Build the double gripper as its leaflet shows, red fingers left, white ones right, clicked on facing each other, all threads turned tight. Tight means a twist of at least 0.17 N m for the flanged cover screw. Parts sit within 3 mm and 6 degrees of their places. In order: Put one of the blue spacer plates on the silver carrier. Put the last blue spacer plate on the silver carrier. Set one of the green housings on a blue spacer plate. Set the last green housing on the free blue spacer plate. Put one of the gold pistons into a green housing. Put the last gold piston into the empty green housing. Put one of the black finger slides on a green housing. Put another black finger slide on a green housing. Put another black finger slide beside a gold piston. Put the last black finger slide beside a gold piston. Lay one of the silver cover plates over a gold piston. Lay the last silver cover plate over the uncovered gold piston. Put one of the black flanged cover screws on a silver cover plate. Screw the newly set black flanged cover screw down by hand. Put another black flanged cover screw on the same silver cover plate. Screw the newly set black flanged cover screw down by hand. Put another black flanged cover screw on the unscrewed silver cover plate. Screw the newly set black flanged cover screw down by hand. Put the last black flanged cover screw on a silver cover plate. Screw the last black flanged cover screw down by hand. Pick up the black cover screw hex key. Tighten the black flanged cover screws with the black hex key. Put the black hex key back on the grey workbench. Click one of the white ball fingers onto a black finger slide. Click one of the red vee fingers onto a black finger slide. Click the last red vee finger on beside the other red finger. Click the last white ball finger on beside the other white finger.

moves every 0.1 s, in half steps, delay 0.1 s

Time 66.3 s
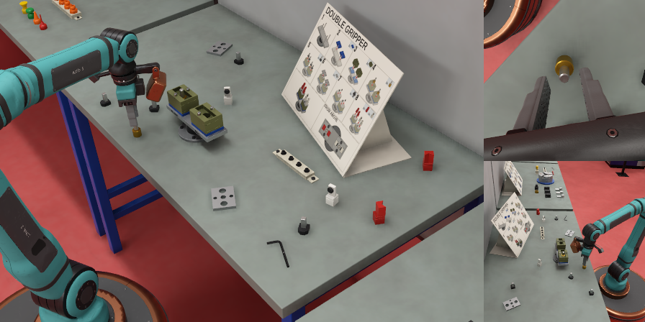C539 R402770640500600500492500600034

hold
R500506498
hold
R500498498500500500466
hold
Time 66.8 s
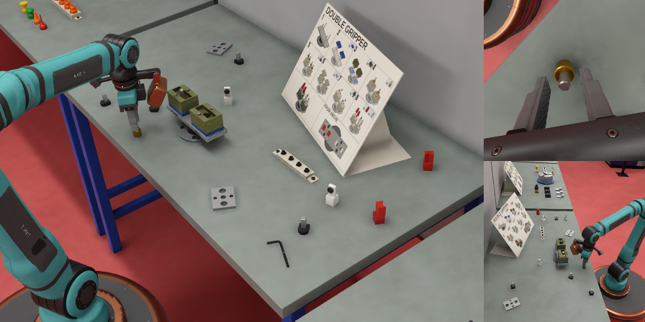C539 R402773639500600500492500600034

hold
R498498500
hold
hold
R498482498
R500462498
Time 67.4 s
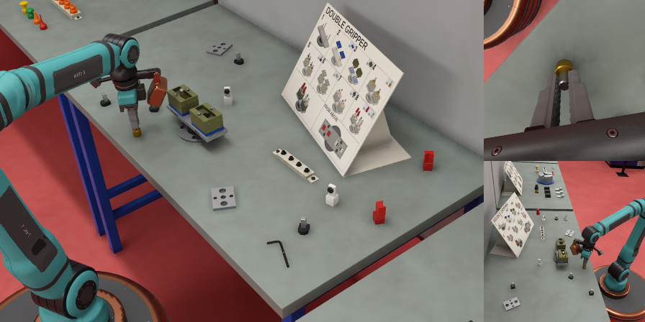C539 R402773640500600500492500600011

R510436495500494500500
R527418492500488500500
R557408485500476500500
R589404477500468500500
R617412470500462500500
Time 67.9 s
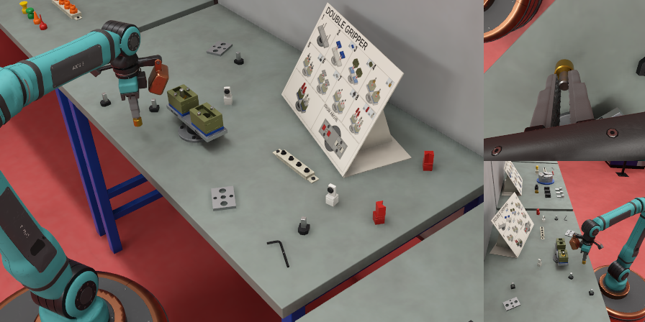C539 R405762639500600500487500599011

R633422466500460500500
R641432462500460498500
R643442462499460498500
R645452459499460497500
R640468462499462497500
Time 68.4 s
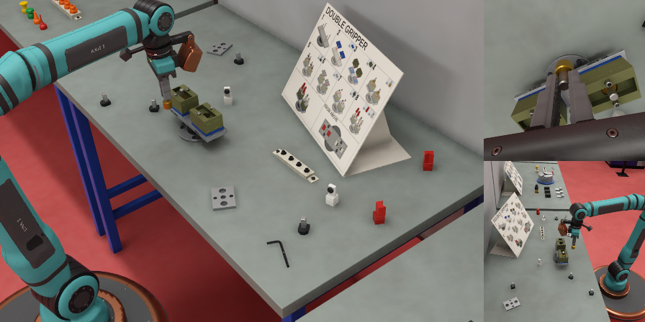C539 R431746632499600501461499592011

R616490468499470497500
R583510476499480497500
R546516486
hold
hold
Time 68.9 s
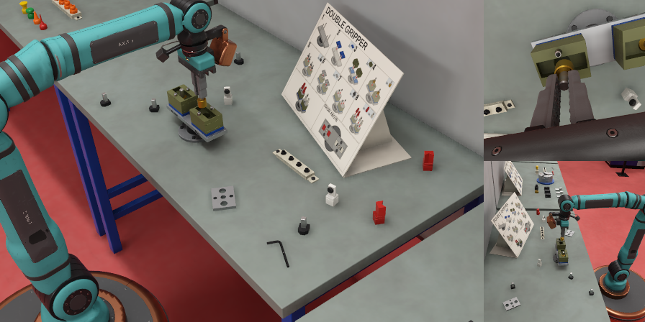C539 R452744627500600500444500583011

hold
hold
R498504499
R498510499
R498514499
R498516499
